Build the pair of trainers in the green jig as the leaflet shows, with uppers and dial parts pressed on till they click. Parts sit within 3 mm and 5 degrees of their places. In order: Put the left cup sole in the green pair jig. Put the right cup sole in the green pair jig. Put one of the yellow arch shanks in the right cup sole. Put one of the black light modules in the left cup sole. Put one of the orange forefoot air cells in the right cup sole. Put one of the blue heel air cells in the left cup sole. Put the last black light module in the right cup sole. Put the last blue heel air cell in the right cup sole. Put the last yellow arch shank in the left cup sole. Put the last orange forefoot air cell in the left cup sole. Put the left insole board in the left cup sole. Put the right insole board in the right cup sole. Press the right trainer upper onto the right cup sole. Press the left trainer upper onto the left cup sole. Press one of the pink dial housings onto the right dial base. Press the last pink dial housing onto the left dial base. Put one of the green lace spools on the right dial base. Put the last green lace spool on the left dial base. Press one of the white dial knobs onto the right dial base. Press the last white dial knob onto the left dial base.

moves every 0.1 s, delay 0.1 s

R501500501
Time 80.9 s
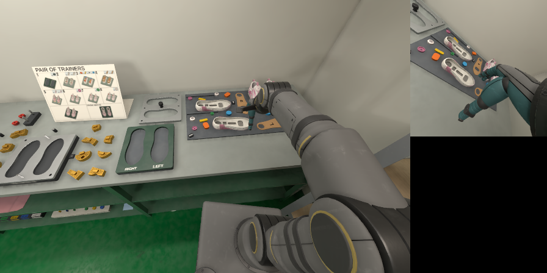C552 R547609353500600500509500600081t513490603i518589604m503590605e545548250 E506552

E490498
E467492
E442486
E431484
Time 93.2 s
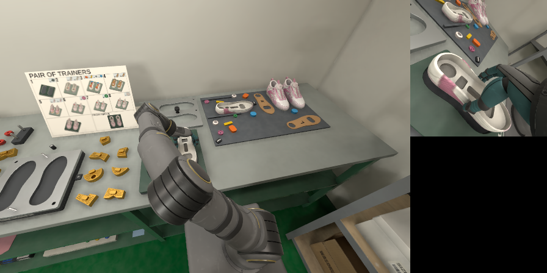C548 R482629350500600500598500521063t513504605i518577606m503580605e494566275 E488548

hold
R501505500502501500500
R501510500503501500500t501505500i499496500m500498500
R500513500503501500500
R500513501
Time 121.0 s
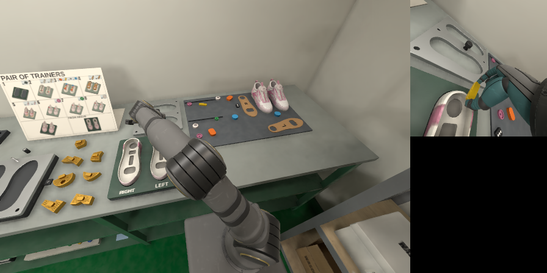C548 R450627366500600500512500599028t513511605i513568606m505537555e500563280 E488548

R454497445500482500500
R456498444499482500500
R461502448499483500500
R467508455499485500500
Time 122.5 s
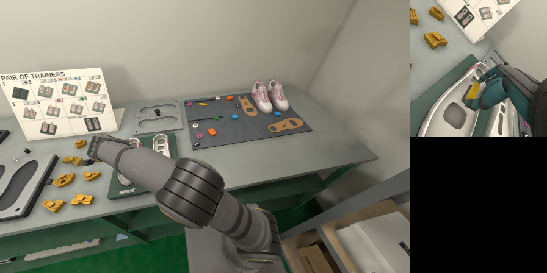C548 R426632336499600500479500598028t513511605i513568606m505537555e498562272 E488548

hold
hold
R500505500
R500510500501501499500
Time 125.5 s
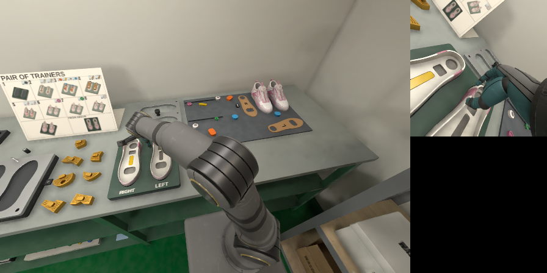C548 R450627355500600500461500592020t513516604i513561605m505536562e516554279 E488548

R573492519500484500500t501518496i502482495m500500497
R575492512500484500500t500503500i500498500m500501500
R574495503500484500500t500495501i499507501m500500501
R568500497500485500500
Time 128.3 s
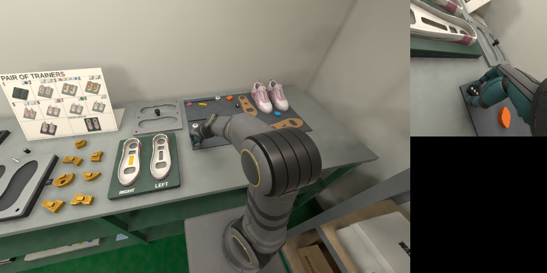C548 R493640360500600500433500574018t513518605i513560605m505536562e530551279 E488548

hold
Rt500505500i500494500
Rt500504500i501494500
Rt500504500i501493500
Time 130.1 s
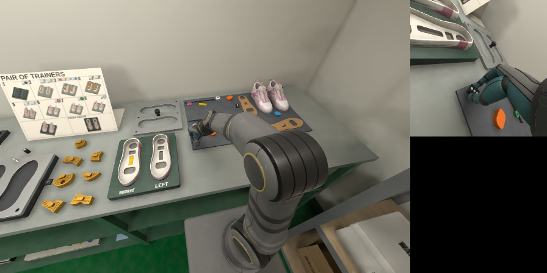C548 R490633361500600500437500578007t513525605i513553606m505537555e531551276 E488548

R439487500500524500500e475504502
R436488492500526501500e469505499
R438491484501526501500
R443496478501525500500
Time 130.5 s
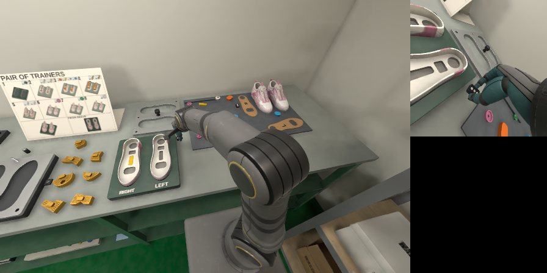C548 R472629360501600499457501590007t513525605i513553606m505537555e524552277 E488548

R454504479501521500500
R473511486
R490514494
hold
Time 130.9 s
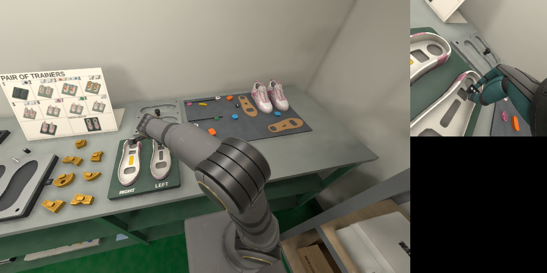C548 R454629353501600500481500598007t513525605i513553606m505537555e513555275 E488548

hold
hold
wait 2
R501500501
R502500501
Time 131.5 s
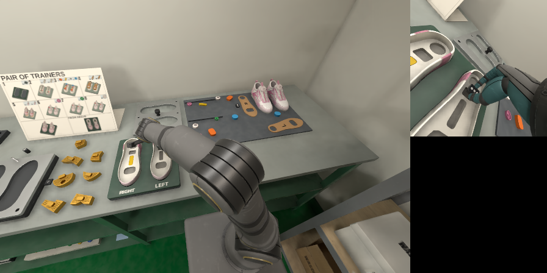C548 R454632353500600500482500598007t513525605i513553606m505537555e512555275 E488548

hold
hold
hold
R501505500501500500500
R500510499
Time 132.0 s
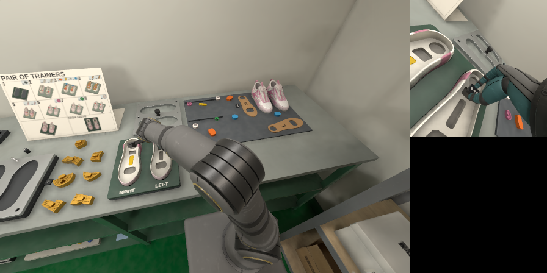C548 R454632353500600500482500598007t513525605i513553606m505537555e512555275 E488548

R500512499
R500509500
R501505501
Rt501507498i500494498m500501500
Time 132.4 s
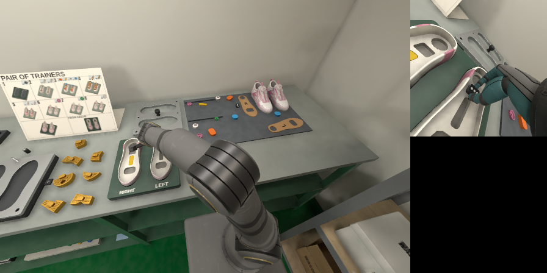C548 R454636352500600501482499598007t513525605i513553606m505537555e510556275 E488548

Rt500502500i500498500m500501500
Rt500499500i500501500m500499500
Rt500499500i500502500m500499500
Rt500499500i500503500
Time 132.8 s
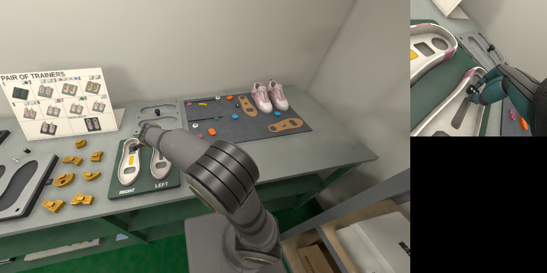C548 R454636353500600501482499598009t513523605i513553606m505537555e510556275 E488548

Rt500498500i500503500
Rt500496500i500505500
Ri500505500
Ri500505500
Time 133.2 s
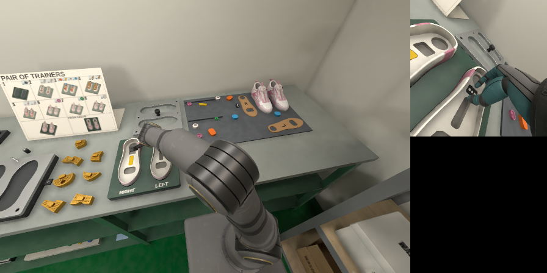C548 R454636353500600501482499598015t513520605i513558605m505536554e510556275 E488548

Rt500500499i500502500m500500502
Ri500499500m500500505
Rt500501500m500500505
Rt500501500i500498500m500500505
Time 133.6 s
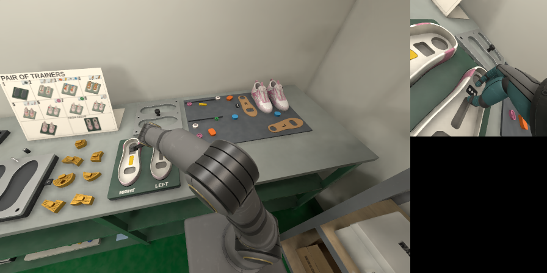C548 R454636353500600501482499598015t513520604i513559605m505536558e510556275 E488548

Rm500500502
Rm500500502
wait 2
R501497500m500501501
R502492501500501500500t500499500i500501500
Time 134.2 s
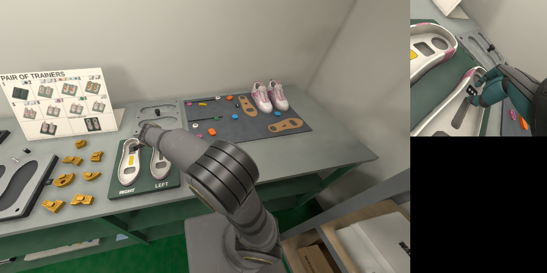C548 R454636353500600501482499598014t513520605i513558605m505536561e510556275 E488548

R507483505501505501500
R516477510501510502500t500498500i500502500
R529480518501519503500t500497500i500503500
R541488526500527504500t500498500
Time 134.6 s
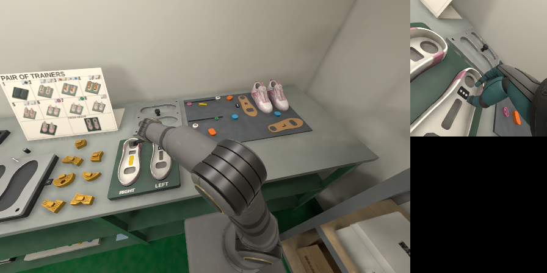C548 R459629356498600502494498600017t513519605i513560605m505537562e513554275 E488548

R548495530501532505500t500497500i500503500
R551498531501534505500
R553499529502534505500t500497500i499503500
R554499526502534505500
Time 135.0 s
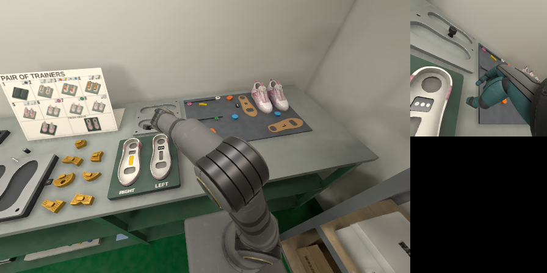C548 R474628365494600504529498596021t512516605i513563606m505537562e513555276 E488548

R555499522503534505500t500497500i500503500
R555498519503534505500
R555498516504534504500
R556500514504533504500
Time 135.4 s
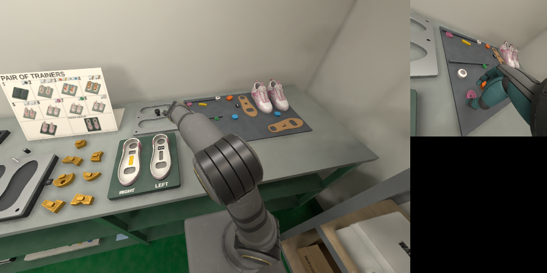C548 R493628373490599511566499575025t512514605i513566606m505537562e512555278 E488548

R552505512503531504500
R546510511503527503500
R529515507502518502500
R515516503
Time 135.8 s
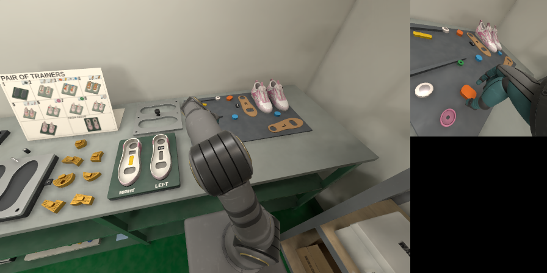C548 R511630378491598518589500546026t512513605i513566606m505537562e510557282 E488548

R504511501
R501505501
hold
hold
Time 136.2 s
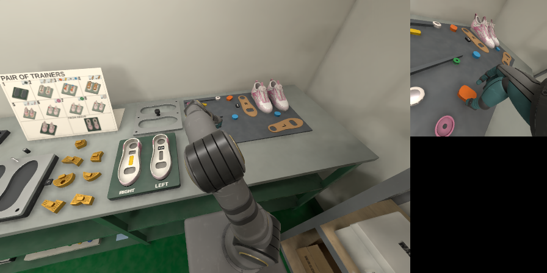C548 R513634378491598519591500542026t512513605i513566606m505537562e508559284 E488548

hold
R500504501
R499508501
R499511502
R499511502
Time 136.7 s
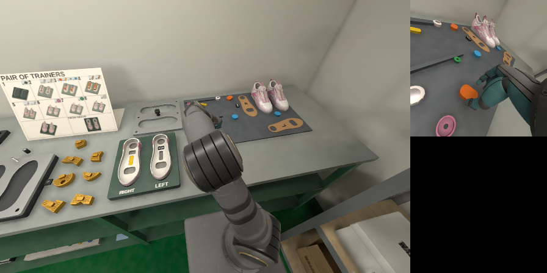C548 R513636378491598519591500542026t512513605i513566606m505537562e507560285 E488548

R499510502
R499510502499499500500
hold
hold
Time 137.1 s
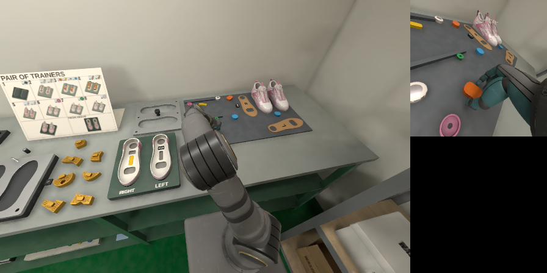C548 R512639379491598519590500543026t512513605i513566606m505537562e505561286 E488548

hold
Rt501504500i500497500
Rt501506500i500495500
Rt500506500i500495500
Rt500505500i500494500
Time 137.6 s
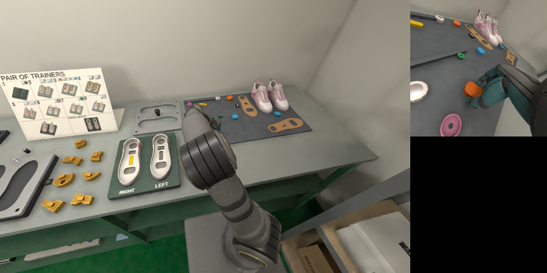C548 R512639379491598518590500543020t513517605i513563606m505537562e505561286 E488548

Rt500504500i500494500
Rt500504500i500494500
Rt500503499i500496499
Rt500507498i501493498m500500498
Rm500500497
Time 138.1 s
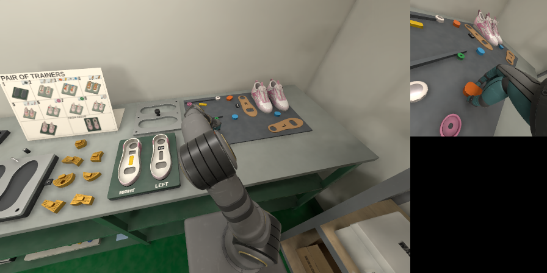C548 R512639379491598518590500543016t513520605i513559606m505537562e505561286 E488548

Rt501509498i501492498
Rm500500497
Rt501508499
hold
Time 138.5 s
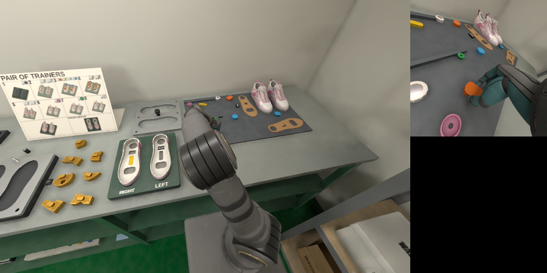C548 R512639379491598518590500543015t513520604i513558605m506537559e505561286 E488548

Rm500500497
hold
R501498500
R500493500
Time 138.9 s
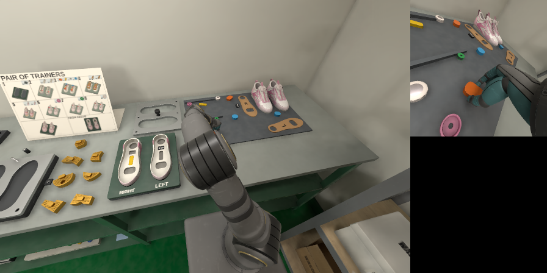C548 R512639379491598518590500543015t513520605i513558605m506537556e505561286 E488548

R496482499500499500500
R488472498500496500500
R470473494500488500500
R452480489500480500500
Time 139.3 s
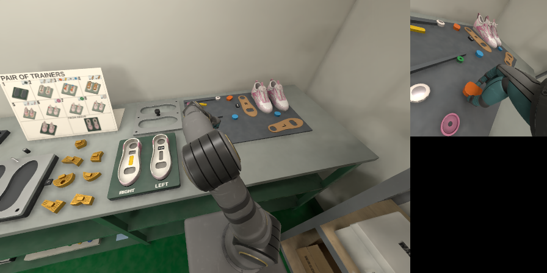C548 R511634379491598518590500544015t513520605i513558605m506537555e507560285 E488548

R439487484500476500500e502494482
R435490481500474500500
R435492478500474500500
R436492475500474500500
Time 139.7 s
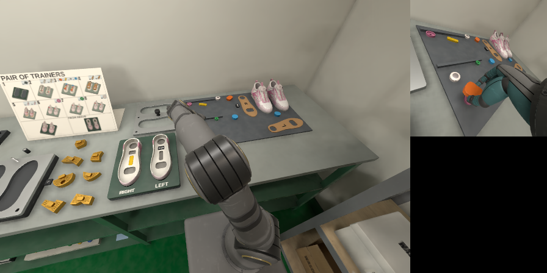C548 R491628374487598516575500567015t513520605i513558605m506537555e509557279 E488548

R438492471500474500500
R440492467499474500500
R442492463499474500500
R444492460499474501500
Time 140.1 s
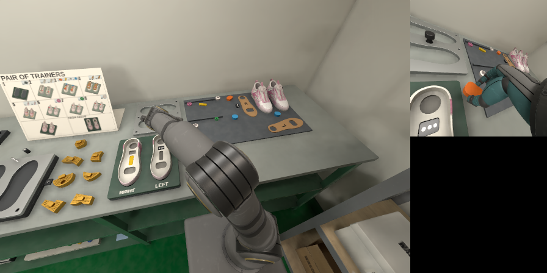C548 R465625361483598510546499589015t513520605i513558605m506537555e511555273 E488548

R446492457500475501500
R449492455500475501500
R452492452500475500500
R455492449499475500500
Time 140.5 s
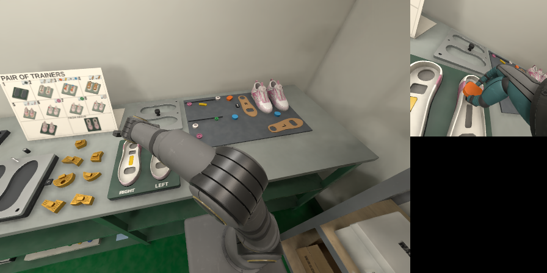C548 R448623348481598505519499598015t513520605i513558605m506537555e512554271 E488548

R458496449499476500500
R463502453500478500500
R474515466500484501500
R486526481500491501500
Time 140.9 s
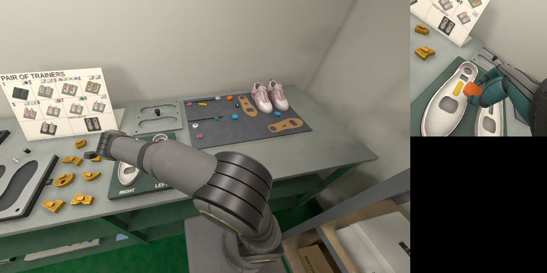C548 R432621329481598498490499599015t513520605i513558605m506537555e513554269 E488548

R495529493499496501500
R499523498
R501513501
R502506501500500500500
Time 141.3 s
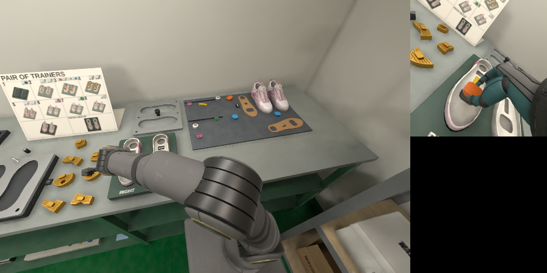C548 R428630324480598497481500598015t513520605i513558605m506537555e510555268 E488548

hold
hold
R501499501
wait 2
R501504501499500500500
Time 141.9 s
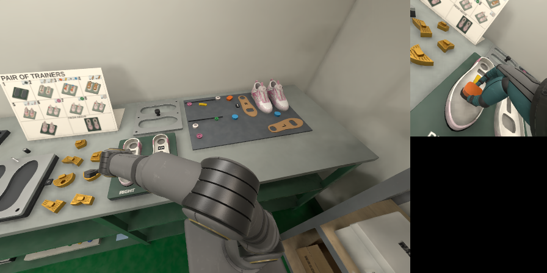C548 R428632324480598497481500598015t513520605i513558605m506537555e509555268 E488548

R501509500
R501512500
R500510500
hold
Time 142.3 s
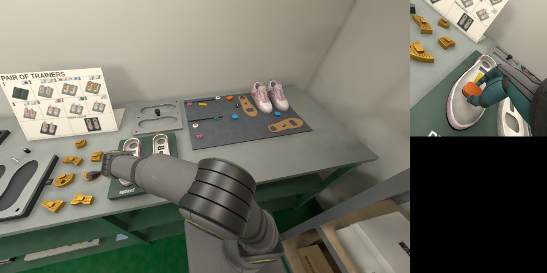C548 R428635324480598496481500598015t513520605i513558605m506537555e508556268 E488548

R501502501t500506499i501495499m500500499
Rt500502500i500498500
Rt500499500i500501500m500500501
Rt500498500i500501500m500500501
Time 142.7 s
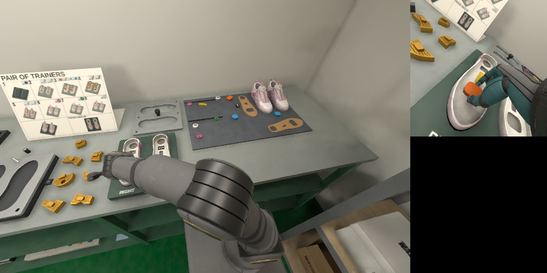C548 R428636324480598496481500598016t513520605i513559606m506537555e508556268 E488548

Rt500498500i500502500
Rt500497500i500502500
Rt500496500i500503500
Ri500502500
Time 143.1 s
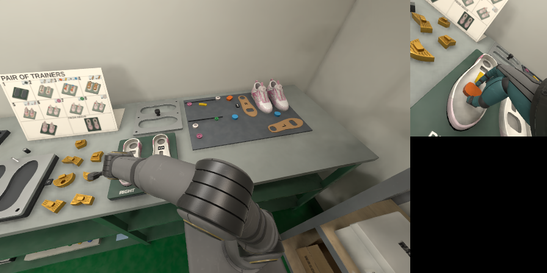C548 R428636324480598496481500598019t513518605i513561605m506537556e508556268 E488548

Rt500497500
Rt500497500
Rt500499500m500500502
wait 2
R501496501t500501500
R501491503t500499500i500501500m500500501
